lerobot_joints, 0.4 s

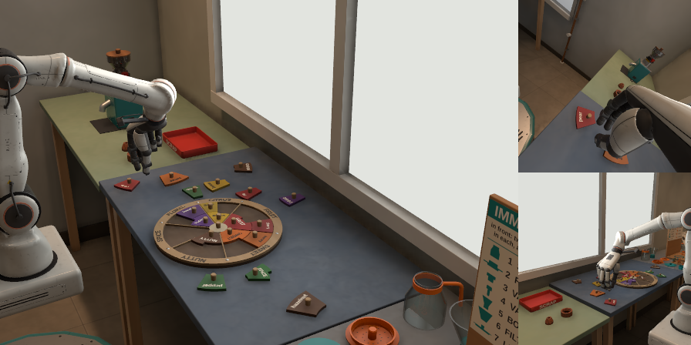R joints 0 -1 115 16 83 -129, 465 136 855, 0 0 -100, 1 100 0, 17, tips 21 47 177, 34 86 178, 9 86 178, -14 57 94, -30 55 85. Torso joints 307. Base. Camera -122 -1614 1696, 44 78 -43, 87 -50 -1
{"j1.pos": -0.5, "j2.pos": -0.9, "j3.pos": 115.4, "j4.pos": 15.8, "j5.pos": 82.8, "j6.pos": -128.7, "grip.pos": 13, "thumb_x.pos": 21.0, "thumb_y.pos": 47.2, "thumb_z.pos": 176.5, "index_x.pos": 33.8, "index_y.pos": 85.9, "index_z.pos": 178.3, "middle_x.pos": 8.5, "middle_y.pos": 86.0, "middle_z.pos": 178.3, "ring_x.pos": -13.9, "ring_y.pos": 57.1, "ring_z.pos": 94.0, "little_x.pos": -30.1, "little_y.pos": 55.2, "little_z.pos": 85.0, "t1.pos": 307.1, "forward.pos": 0.0, "left.pos": 0.0, "turn_left.pos": 0.0}

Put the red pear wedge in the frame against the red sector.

{"j1.pos": -5.9, "j2.pos": -4.7, "j3.pos": 122.1, "j4.pos": 20.3, "j5.pos": 76.5, "j6.pos": -125.2, "grip.pos": 13, "thumb_x.pos": 21.0, "thumb_y.pos": 47.3, "thumb_z.pos": 176.5, "index_x.pos": 33.8, "index_y.pos": 86.1, "index_z.pos": 178.4, "middle_x.pos": 8.5, "middle_y.pos": 86.6, "middle_z.pos": 178.3, "ring_x.pos": -13.9, "ring_y.pos": 57.2, "ring_z.pos": 94.0, "little_x.pos": -30.2, "little_y.pos": 55.5, "little_z.pos": 84.7, "t1.pos": 307.1, "forward.pos": 0.0, "left.pos": -0.1, "turn_left.pos": 0.0}
